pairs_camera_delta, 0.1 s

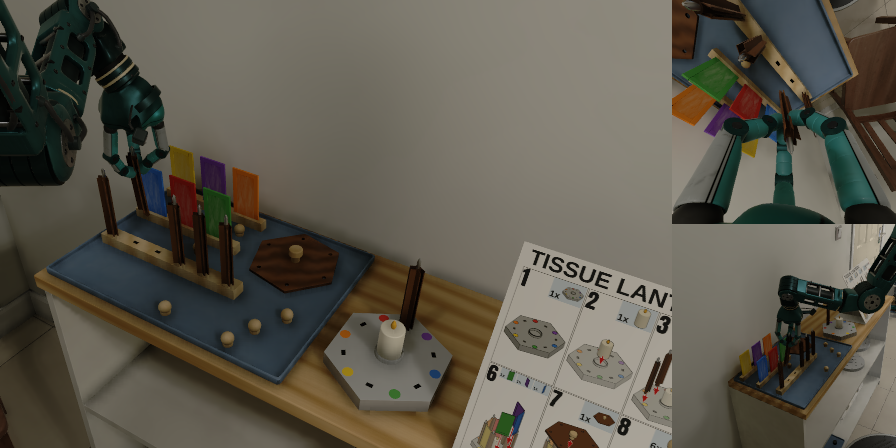R -330 -97 928, -15 73 67, -98 -19 -1, 3, tips 0 -8 150, 12 7 152, -7 4 151. Base. Camera 668, 8 -82 -57

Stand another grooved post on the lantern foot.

position x=+44 y=-5 z=-27 rotation rx=+10.7 ry=+10.5 rz=+17.1 grip=+36 thumb thumb_x=+0 thumb_y=+28 thumb_z=-21 index index_x=-39 index_y=-23 index_z=-38 middle middle_x=+35 middle_y=-21 middle_z=-36 | base forward=+0 left=+0 turn_left=+0.0
